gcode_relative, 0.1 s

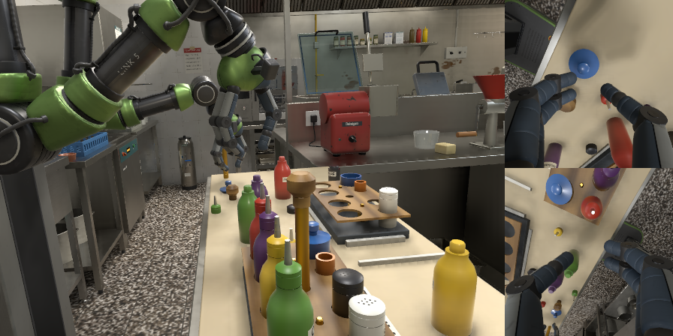R 417 -218 1143, 0 0 -100, -88 -48 0, 38, tips 0 -28 145, 12 27 147, -12 26 146. L 403 277 1002, 0 0 -100, 90 44 0, 29, tips 0 24 146, 12 -23 147, -12 -23 147. Base. Camera 367 -790 1238, 9 97 -23, 99 -11 -5

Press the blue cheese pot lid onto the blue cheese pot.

T2 G91 G1 X0.0 Y-0.4 Z-5.5 A0.0 B0.0 C0.0 S29.2
